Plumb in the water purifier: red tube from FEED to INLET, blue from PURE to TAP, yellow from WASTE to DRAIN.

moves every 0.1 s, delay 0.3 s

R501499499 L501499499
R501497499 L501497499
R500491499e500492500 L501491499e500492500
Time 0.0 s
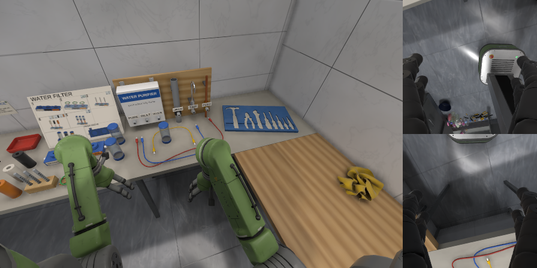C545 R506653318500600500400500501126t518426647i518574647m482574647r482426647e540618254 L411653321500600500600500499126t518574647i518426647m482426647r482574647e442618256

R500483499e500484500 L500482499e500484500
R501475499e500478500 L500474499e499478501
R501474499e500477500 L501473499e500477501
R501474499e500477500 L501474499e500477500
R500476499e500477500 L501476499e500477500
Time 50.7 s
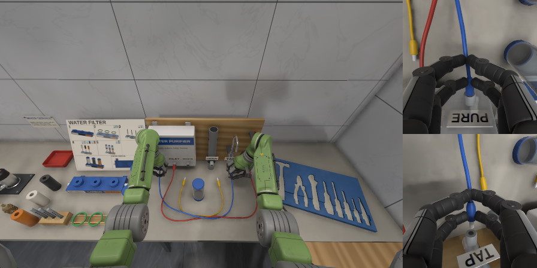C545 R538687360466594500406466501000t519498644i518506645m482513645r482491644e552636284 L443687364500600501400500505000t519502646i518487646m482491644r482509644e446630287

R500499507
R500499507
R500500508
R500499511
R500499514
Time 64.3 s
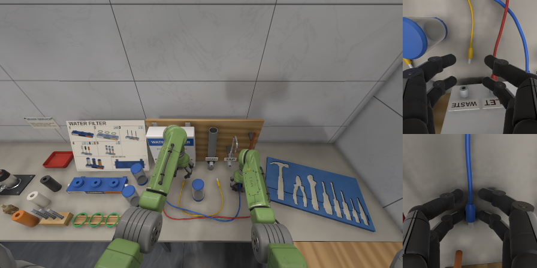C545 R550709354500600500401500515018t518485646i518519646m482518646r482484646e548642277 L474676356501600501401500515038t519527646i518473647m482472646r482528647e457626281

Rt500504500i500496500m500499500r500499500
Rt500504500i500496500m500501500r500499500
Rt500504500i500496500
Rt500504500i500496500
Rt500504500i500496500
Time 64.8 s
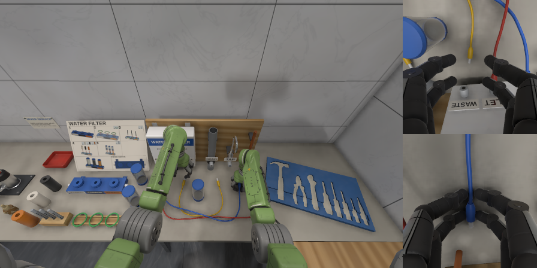C545 R550708354500600500401500515007t518491646i518513646m482515646r482487646e548642276 L474676356501600501401500515038t519527646i518473647m482472646r482528647e457626281

Rt500505500i500495500
Rt500506500
Rt500506499i500494499
Rt500504499i500496499m500499500r500501500
Rt500523486i500467481m500470485r500530484
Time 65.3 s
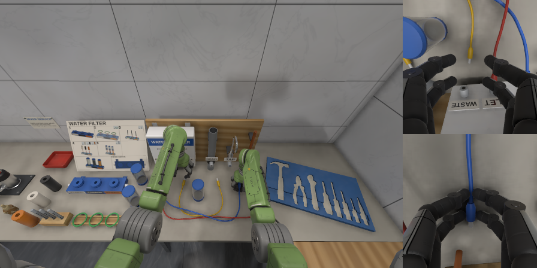C545 R550708354500600500401500515003t518493648i518512647m482516646r482486646e548642277 L474676356501600501401500515038t519527646i518473647m482472646r482528647e457626282

Rt500538469i500449456m500451462r500549461
Rt500546456i500442435m500445444r500554443
Rt500545457i500443436m500446445r500552445
Ri500443437m500446446r500551447
Rt500544459i500443438r500551448
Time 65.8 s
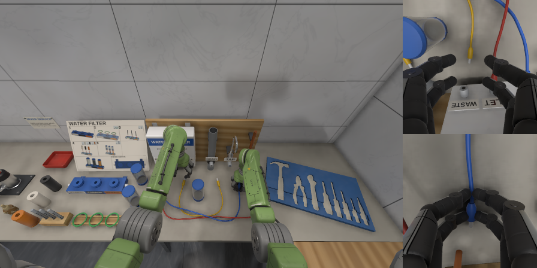C545 R550708354500600500401500515000t518495647i518511647m482513645r482491644e548642277 L474676356501600500401500515038t519527646i518473647m482472646r482528647e457626282

Rm500446447
R500497498500500501500
R500486498500498503500
R500474500500496507500
R499465500501494512500
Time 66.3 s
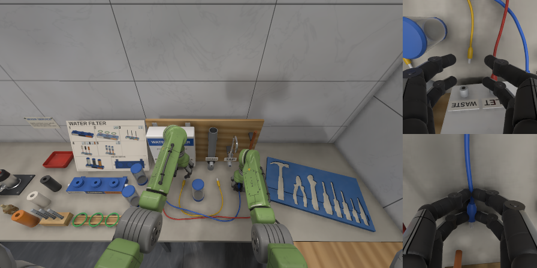C545 R550708354500600501401500515000t518495646i518511646m482513645r482492643e548642276 L474676356501600501401500515038t519527646i518473647m482472646r482528647e457626281

R497463501501493516500
R493465502501492517500
R487472505500493516500
R480484507499494513500
R478494511499496509500
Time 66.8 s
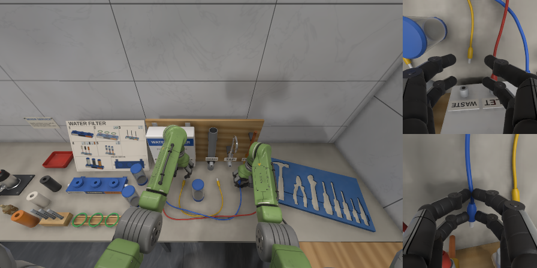C545 R548695354482598501402482506000t518495646i518511646m482513645r482492643e550640276 L474676356501600500401500515038t519527646i518473647m482472646r482528647e457626281

R481499513
R488499512
R494498506501500500500
hold
R500499498
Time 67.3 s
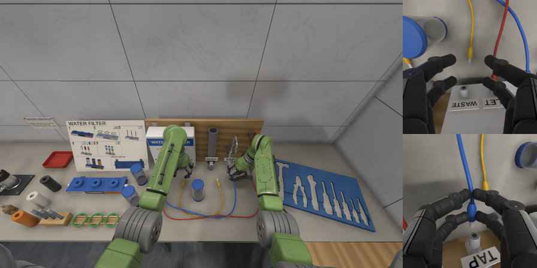C545 R539689359466594498406466499000t518495646i518510646m482513645r482492643e552636283 L474676356501600500401500515038t519527646i518473647m482472646r482528647e457626281

hold
hold
hold
R500500502501499500500
R501500505503499500500
R501499507
